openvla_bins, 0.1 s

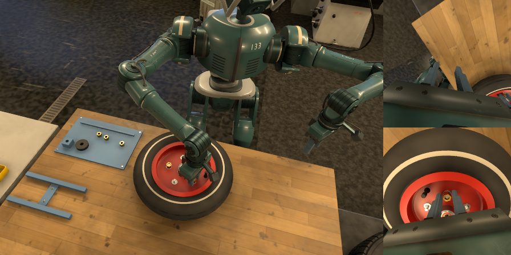R 8 180 916, -4 64 76, -61 59 -53, 24. L 407 64 890, -6 65 76, -82 40 -40, 39. Base. Camera 894, 5 -65 -76

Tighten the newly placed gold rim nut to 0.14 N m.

128 128 128 130 100 93 57 128 128 128 128 128 128 91 128 128 128
